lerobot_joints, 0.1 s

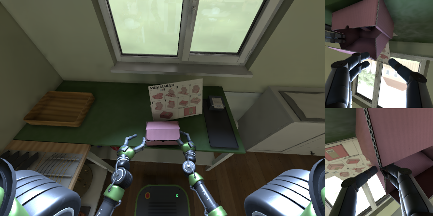R joints -24 -27 102 -97 -37 20, 478 -112 102, 90 44 -4, -43 89 15, 0, tips 0 -10 144, 12 4 145, -12 8 146. L joints -20 -42 127 -70 -34 -24, 410 141 161, 84 -46 -30, 47 88 -3, 42, tips 0 30 146, 12 -29 146, -12 -29 147. Torso joints 616. Base. Head 0 52. Camera 105 0 855, 61 0 -79, 0 -100 0
{"right_j1.pos": -23.7, "right_j2.pos": -27.2, "right_j3.pos": 102.2, "right_j4.pos": -97.4, "right_j5.pos": -37.4, "right_j6.pos": 20.2, "right_grip.pos": 0, "right_thumb_x.pos": 0.0, "right_thumb_y.pos": -10.5, "right_thumb_z.pos": 144.2, "right_index_x.pos": 11.5, "right_index_y.pos": 4.1, "right_index_z.pos": 145.2, "right_middle_x.pos": -11.5, "right_middle_y.pos": 8.3, "right_middle_z.pos": 145.7, "left_j1.pos": -19.8, "left_j2.pos": -41.7, "left_j3.pos": 127.4, "left_j4.pos": -70.3, "left_j5.pos": -33.9, "left_j6.pos": -24.0, "left_grip.pos": 33, "left_thumb_x.pos": 0.0, "left_thumb_y.pos": 30.5, "left_thumb_z.pos": 145.5, "left_index_x.pos": 11.5, "left_index_y.pos": -28.6, "left_index_z.pos": 146.4, "left_middle_x.pos": -11.5, "left_middle_y.pos": -28.6, "left_middle_z.pos": 146.5, "t1.pos": 616.1, "forward.pos": 0.0, "left.pos": 0.0, "turn_left.pos": 0.0, "pan.pos": 0.1, "tilt.pos": 52.1}

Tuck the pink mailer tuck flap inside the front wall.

{"right_j1.pos": -23.6, "right_j2.pos": -27.2, "right_j3.pos": 102.1, "right_j4.pos": -97.1, "right_j5.pos": -37.2, "right_j6.pos": 19.7, "right_grip.pos": 0, "right_thumb_x.pos": 0.0, "right_thumb_y.pos": -5.8, "right_thumb_z.pos": 142.7, "right_index_x.pos": 11.5, "right_index_y.pos": -5.9, "right_index_z.pos": 139.7, "right_middle_x.pos": -11.5, "right_middle_y.pos": 4.6, "right_middle_z.pos": 144.2, "left_j1.pos": -21.9, "left_j2.pos": -36.9, "left_j3.pos": 137.0, "left_j4.pos": -45.4, "left_j5.pos": -44.4, "left_j6.pos": -62.2, "left_grip.pos": 33, "left_thumb_x.pos": 0.0, "left_thumb_y.pos": 30.6, "left_thumb_z.pos": 145.7, "left_index_x.pos": 11.5, "left_index_y.pos": -29.0, "left_index_z.pos": 145.8, "left_middle_x.pos": -11.5, "left_middle_y.pos": -28.2, "left_middle_z.pos": 146.0, "t1.pos": 616.0, "forward.pos": -0.1, "left.pos": 0.2, "turn_left.pos": 0.0, "pan.pos": 0.1, "tilt.pos": 52.1}
